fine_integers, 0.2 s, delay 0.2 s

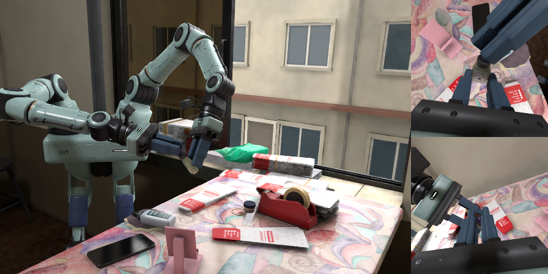R 524 263 223, 40 90 -19, 84 -44 -31, 13. L 522 312 180, 36 -37 -86, -92 -29 -26, 30. Camera 1455 184 485, -96 16 -24, 16 99 2
52437,26325,22274,-17613,-7693,-11796,1271,52152,31161,18013,23307,-18320,8056,3000

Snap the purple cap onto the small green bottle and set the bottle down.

52480,26308,22305,-17614,-7693,-11794,2271,52044,30985,18315,23322,-18311,8047,2435
